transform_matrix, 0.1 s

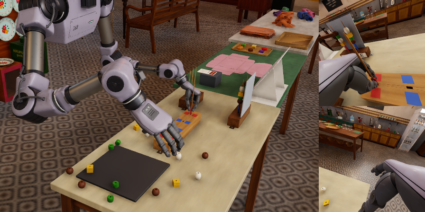R 549 -401 334, 4 37 -93, 97 -23 -6, 96, tips 15 -12 123, 26 105 124, 5 106 125, -16 106 122, -40 102 103. L 478 346 81, 5 -27 -96, -94 -35 5, 0, tips 15 -38 124, 21 -54 126, 5 -45 64, -12 -42 57, -28 -39 52. Base. Camera 795 -1260 857, -26 86 -43, 95 32 6
right matrix: 0.237 0.971 0.036 0.549 0.899 -0.233 0.372 -0.401 0.369 -0.056 -0.928 0.334; gripper: 0.096; thumb: 0.015 -0.012 0.123; index: 0.026 0.105 0.124; middle: 0.005 0.106 0.125; ring: -0.016 0.106 0.122; little: -0.040 0.102 0.103
left matrix: 0.346 -0.937 0.048 0.478 -0.898 -0.346 -0.272 0.346 0.271 0.051 -0.961 0.081; gripper: 0.000; thumb: 0.015 -0.038 0.124; index: 0.021 -0.054 0.126; middle: 0.005 -0.045 0.064; ring: -0.012 -0.042 0.057; little: -0.028 -0.039 0.052
base: 0.000 0.000 0.000

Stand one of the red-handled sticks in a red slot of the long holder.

left matrix: 0.346 -0.937 0.048 0.478 -0.898 -0.346 -0.271 0.346 0.271 0.051 -0.961 0.081; gripper: 0.001; thumb: 0.015 -0.036 0.124; index: 0.021 -0.056 0.126; little: -0.027 -0.039 0.052
